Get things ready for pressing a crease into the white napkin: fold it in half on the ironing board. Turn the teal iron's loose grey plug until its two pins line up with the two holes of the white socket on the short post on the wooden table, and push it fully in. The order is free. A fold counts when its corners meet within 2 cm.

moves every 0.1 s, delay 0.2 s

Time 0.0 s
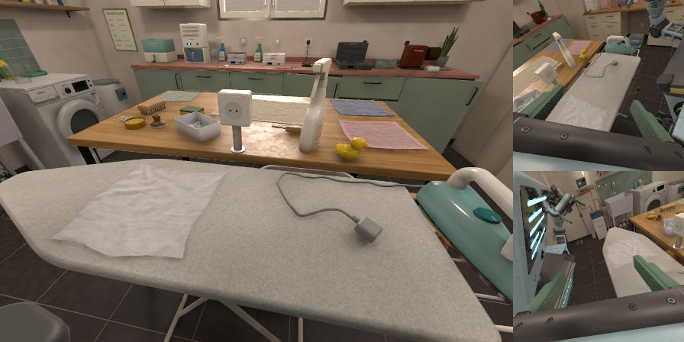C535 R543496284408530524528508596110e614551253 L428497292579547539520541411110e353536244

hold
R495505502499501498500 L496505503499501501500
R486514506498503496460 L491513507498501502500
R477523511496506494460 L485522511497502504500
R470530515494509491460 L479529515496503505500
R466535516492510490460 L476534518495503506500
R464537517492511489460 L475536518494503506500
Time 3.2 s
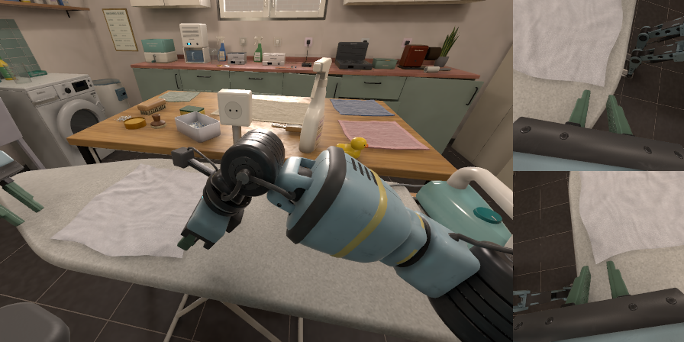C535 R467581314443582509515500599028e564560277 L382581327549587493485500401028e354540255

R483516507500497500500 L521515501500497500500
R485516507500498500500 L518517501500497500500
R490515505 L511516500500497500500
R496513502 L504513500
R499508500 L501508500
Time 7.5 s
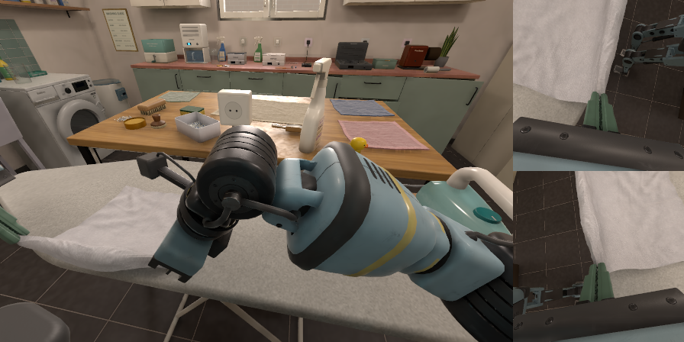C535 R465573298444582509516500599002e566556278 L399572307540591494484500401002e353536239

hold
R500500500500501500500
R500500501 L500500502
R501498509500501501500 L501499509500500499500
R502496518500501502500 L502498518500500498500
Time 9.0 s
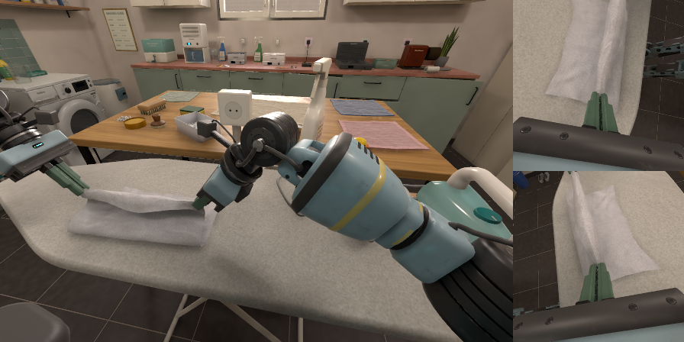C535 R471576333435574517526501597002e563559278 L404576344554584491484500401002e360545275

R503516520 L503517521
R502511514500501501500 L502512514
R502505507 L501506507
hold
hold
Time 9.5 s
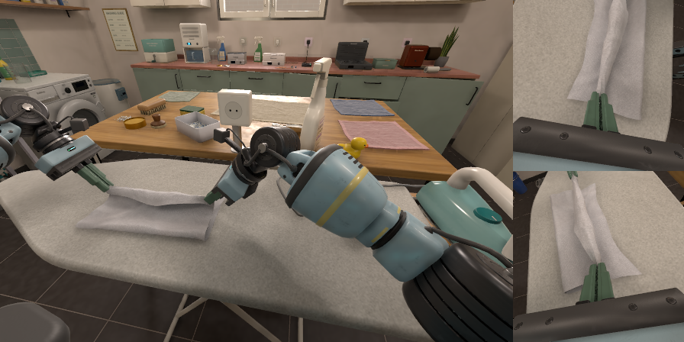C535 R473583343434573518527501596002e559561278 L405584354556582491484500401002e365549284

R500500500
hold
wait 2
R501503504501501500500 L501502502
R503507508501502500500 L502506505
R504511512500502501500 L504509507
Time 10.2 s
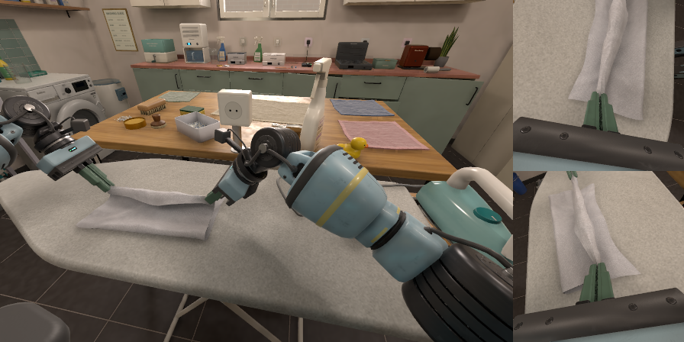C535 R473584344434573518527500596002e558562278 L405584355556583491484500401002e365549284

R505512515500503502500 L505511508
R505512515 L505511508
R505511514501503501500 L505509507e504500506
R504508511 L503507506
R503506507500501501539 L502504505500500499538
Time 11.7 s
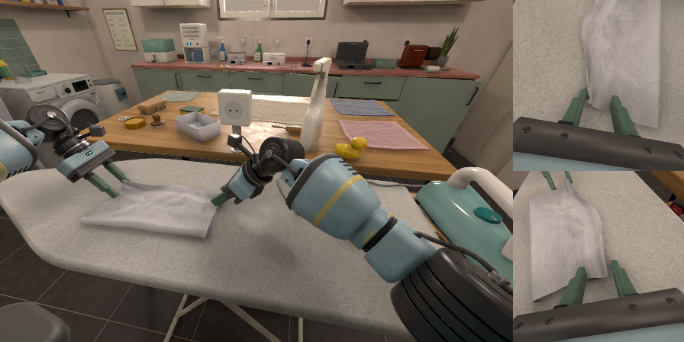C535 R476588353434571525535501594041e556563277 L409588360556582491484500401040e369551290

R501488506499510499500 L501488505
R501494505499506499500 L501494504
R500497503500503499500 L500497502
L500499501
hold
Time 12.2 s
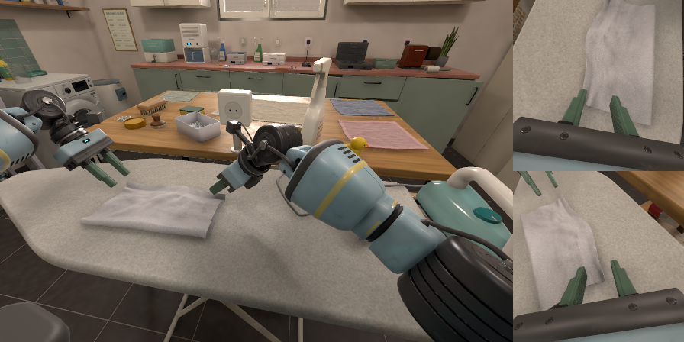C535 R476583356439572533548500588041e556558278 L409582362556582491484500401040e371550292

hold
L499504504500500500488
L499509509
L499513511
L499515510500500500472
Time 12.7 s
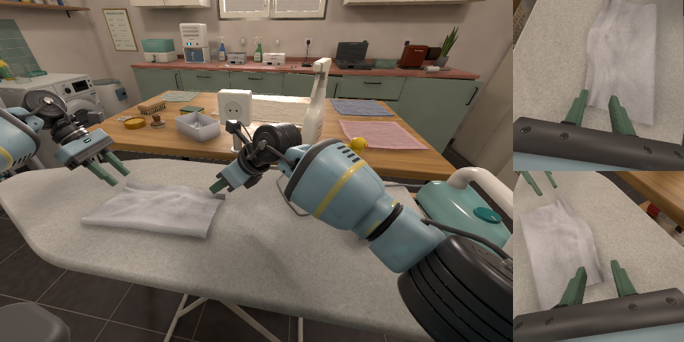C535 R476583356439572533548500588041e556558278 L408583364556582491484500401029e371550293

L499513506
L499510502
hold
L500502500
L500500500
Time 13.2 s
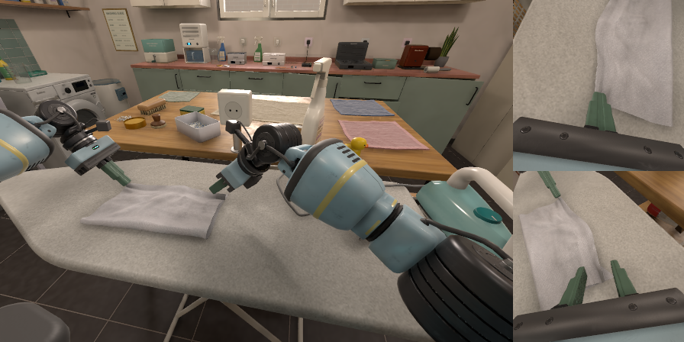C535 R476583356439572533548500588041e556558278 L408590367557582490484500401000e374553296

L500500499
L499500496
L498500494
L497499494
L498500494500500500516
hold
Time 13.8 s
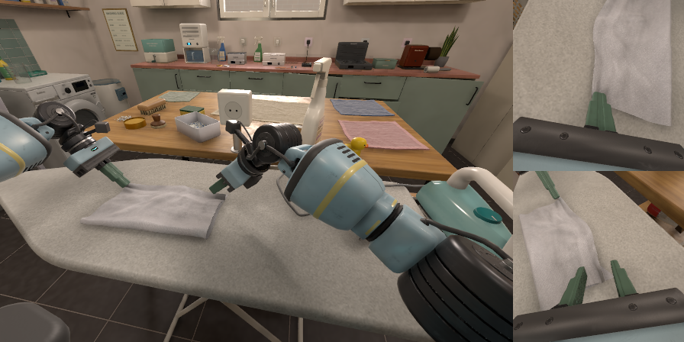C535 R476583356439572533548500588041e556558278 L408590365556582491484500401000e372552294

hold
hold
L500499500
L500494499
L499488498
L499485495
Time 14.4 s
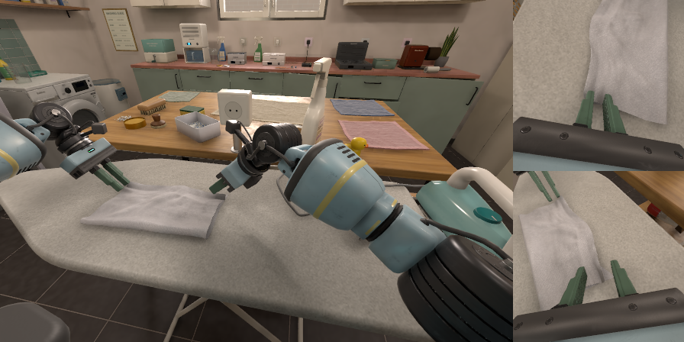C535 R476583356439572533548500588041e556558278 L407589364556582491484500401016e372552293

L499485493
L500490495
L500496498
hold
hold
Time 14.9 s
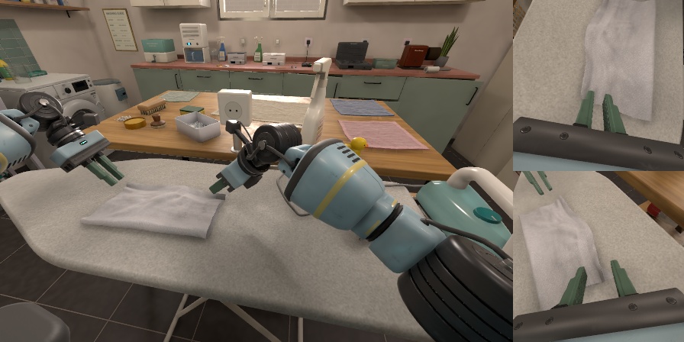C535 R476583356439572533548500588041e556558278 L407583362556582491484500401016e370551291

R500503495500500500460 L500500500500500500540
R501506491 L500500500500500500540
R501510490 L500501500500500500540
R500513492 L500501500500500500533
R501515499 L500500500
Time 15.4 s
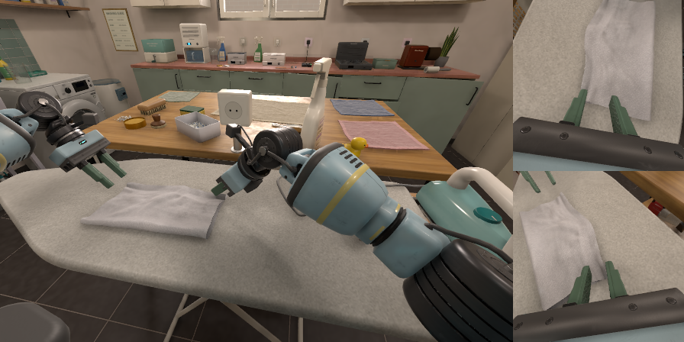C535 R477585354439572534548500588018e558560278 L407583362556582491484500401045e370550291

R501514506
R500511507
R500507506
R501504503
hold
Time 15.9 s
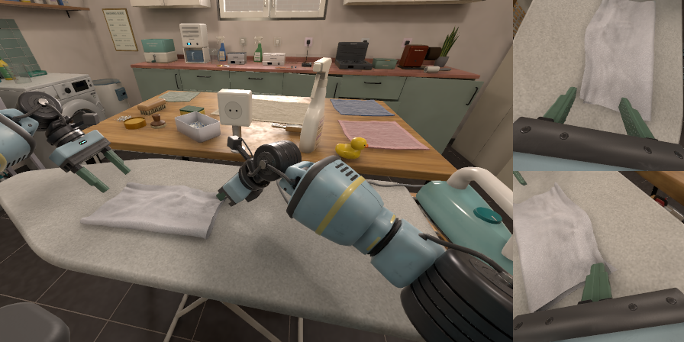C535 R477592355439572533548500588000e558564277 L407583362556582491484500401071e370550291

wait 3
R500501500
hold
R500501500
R500501502
R500501505
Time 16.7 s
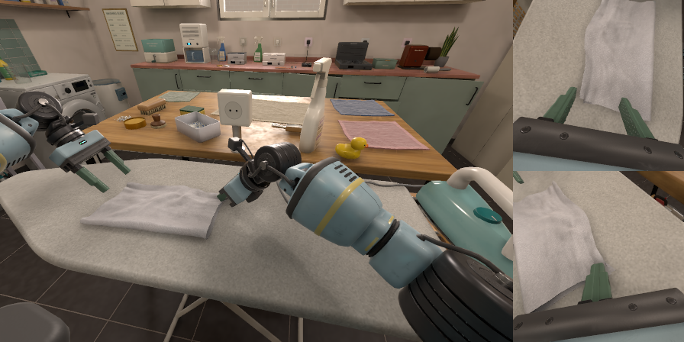C535 R477592355439572533548500588000e558564277 L407583362556582491484500401071e370550291

R501501508
R501501509
R501501507
hold
hold
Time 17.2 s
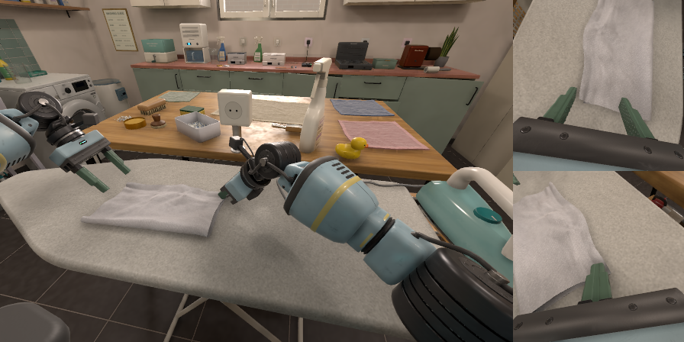C535 R477593358439572533548500588000e555563277 L407583362556582491484500401071e370551291

hold
R502489500
R503478499500500500540
R505475497500500500540
R507481495500500500540 L500500500
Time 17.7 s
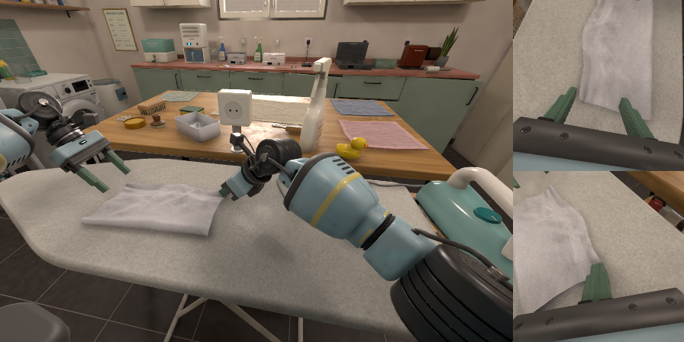C535 R478588358439572533548500588002e555560278 L407583362556582491484500401071e370550291

R505490497500500500540
R502498499500500500529
R500500500
hold
hold
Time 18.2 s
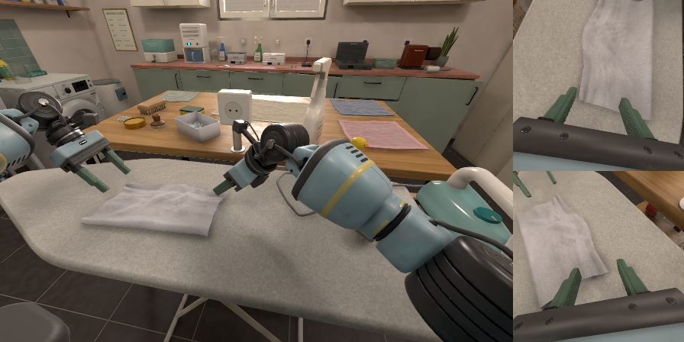C535 R480583357439572533548500588060e559559278 L407583362556582491484500401071e370551291

hold
R504495496 L507491498500499500500
R510490492500501500500 L516481497499498501500
R515487489 L524474495497496502500
R516486488500501500500 L528472494494493503500
R518484487500502501500 L528474494492489504500
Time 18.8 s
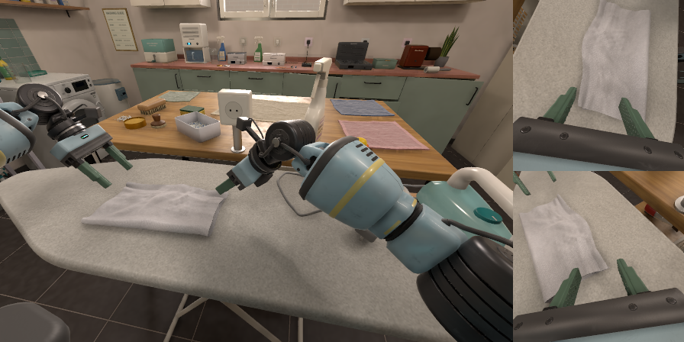C535 R484579354440572534549500587060e564558278 L413576360556583491487498401071e371549292

R520483484500502501500 L528478494491487505500
R523485481500502500500 L532485493490486505500
R525488480500502500500 L535492492490485505500
R526492480499502500500 L536497492490485505500e509497510
R526494479499502500500 L536498492490485505500e509495509
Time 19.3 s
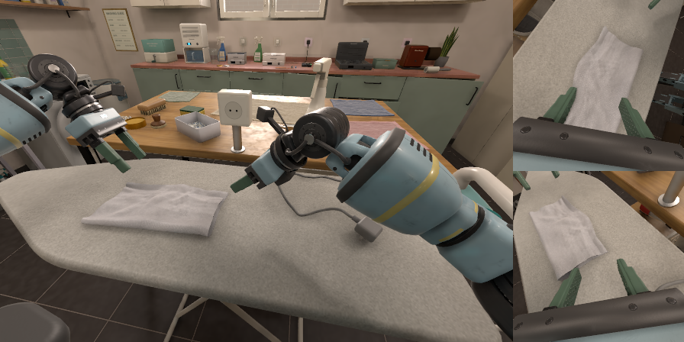C535 R495571345441571537553500585060e580558274 L430566357551586489512481403071e375548297

R526495479 L537498492490485505500
R527497479500501500500 L538499491490485506500
R528497479500502500500 L538500491491485506500
R528497479500502500500 L538499491492485506500
R527497478500502500500 L537499491492485506500
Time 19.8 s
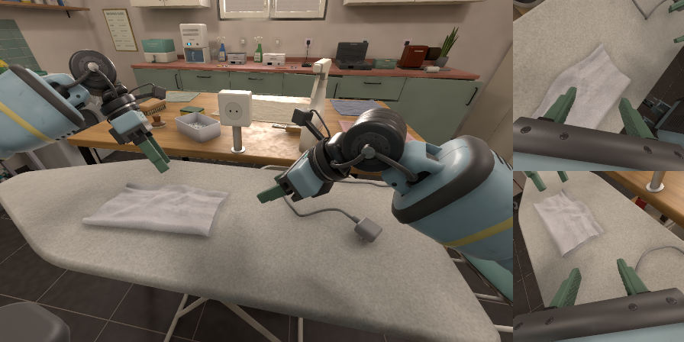C535 R510569333442571539556500583060e597560266 L451566352545588487541467415071e382546304

R527498478500502500500 L537499492491484505500
R527497479500502500500 L537500492491484505500
R527497479499502500500 L537499492492484506500
R527497479499502500500 L538499491493484507500
R527497479500502500500 L538499491493484506500e527491514
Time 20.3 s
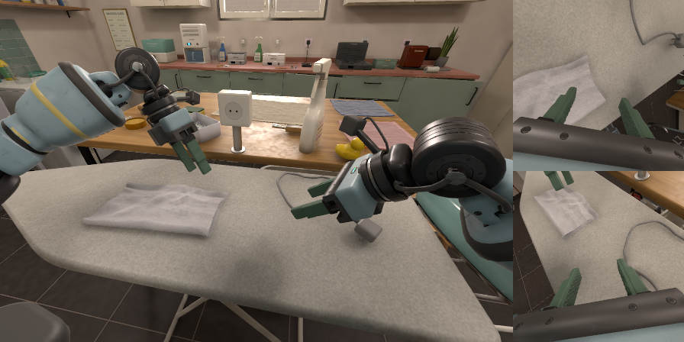C535 R525567321444571542560500580060e611561255 L471565348539591485567461437071e394545312

R527498478500502500500 L537499491493485506500
R527498478 L537499492493484506500
R527497479500502500500 L537500492493484506500
R527497479500502500500 L537500491493484506500
R527497478500502500500 L537499491494484507500
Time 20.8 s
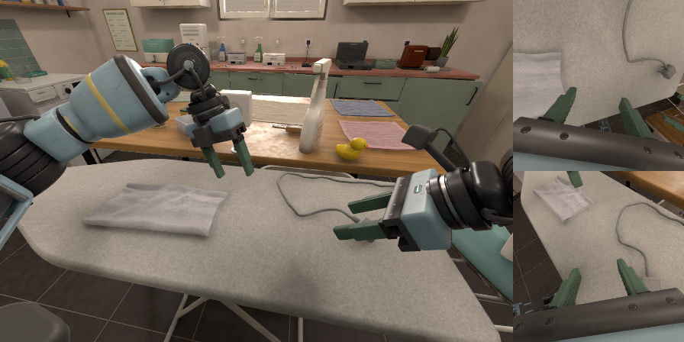C535 R539566310445571544562500578060e621562244 L490565343534593483585463463071e407542318

R527497478500502500500 L538499492494484507500
R527497479500502500500 L538499492494484506500
R527498479499502500500 L537499491494484506500
R527497479499502500500 L537499491495484507500
R527497479500502500500 L537500491495484507500
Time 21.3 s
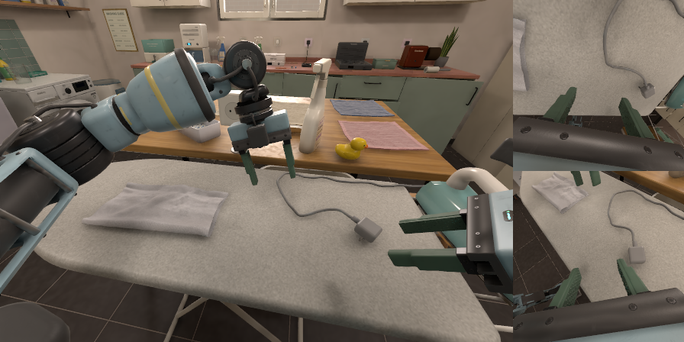C535 R555564297447571547566500575060e632561222 L513564338527594481596472498071e430537322

R527497479 L538499491495483507500
R527497479500502500500 L537500492496483507500
R527497479500502500500 L537503492496484507500
R526497479500502500500 L536505491496484507500
R525498480500502500500 L536508491496484507500
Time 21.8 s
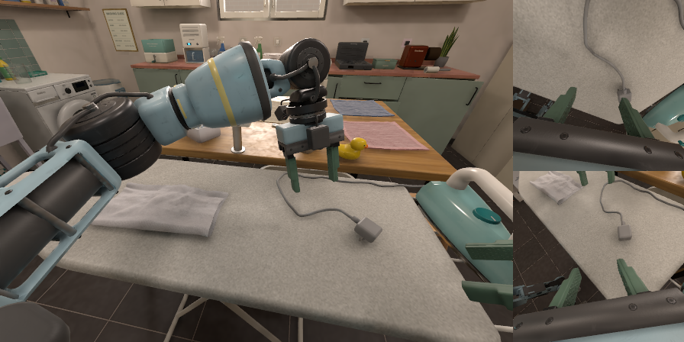C535 R570562285449571549569500573060e637557201 L533565333520596479594487531071e453533320

R524498481500502500500 L535511492497484506500
R521498484 L532513492497484506500
R518498486500501500500 L529513493497486506500
R515498489 L523511495498489505500
R512498491500501500500 L516508496499492503500
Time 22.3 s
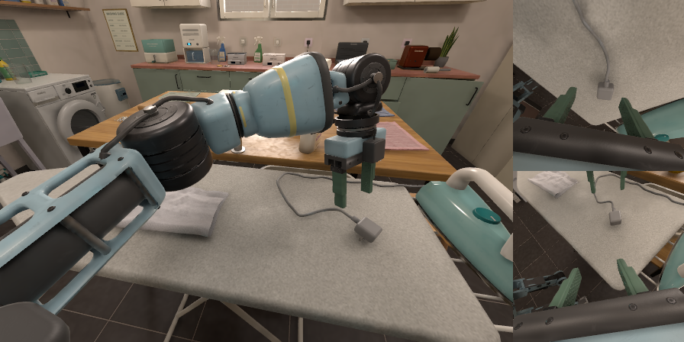C535 R581561276450571550571500571060e637551184 L550570329515596477583501555071e470532315

R506499495 L508504498
L502501499500499500500
hold
hold
L501505498500500500490
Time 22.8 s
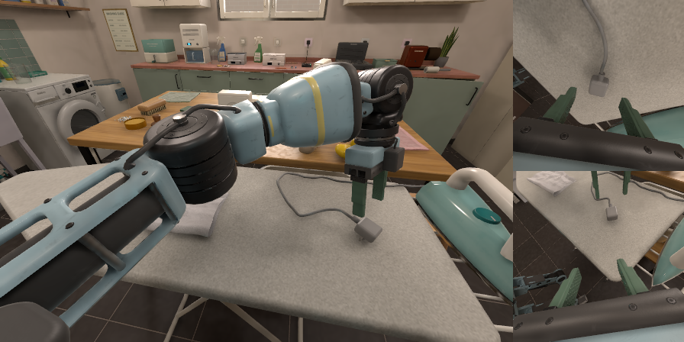C535 R585561273451571551572500570060e635546175 L556573327513596477577505563071e480533310

L502511496
L503517495501501500500
L504520494
L504521493
L503519494500500499489
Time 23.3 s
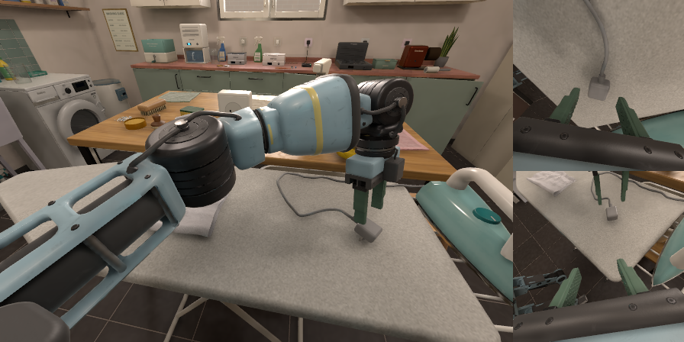C535 R585561273451571551572500570060e635546176 L557579325513597477578505563061e479537311

L502515496
L501510498
L501505499
hold
hold
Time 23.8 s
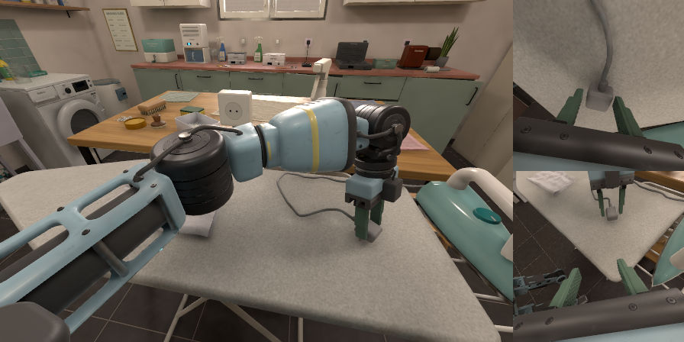C535 R585561273451571551572500570060e635546176 L558586323514596477578504563050e478541311

L500500500500500500460
L500500500500500500460
L500500500500500500460
L500500500500500500490
L500500500500500500490
L500500500500500500490
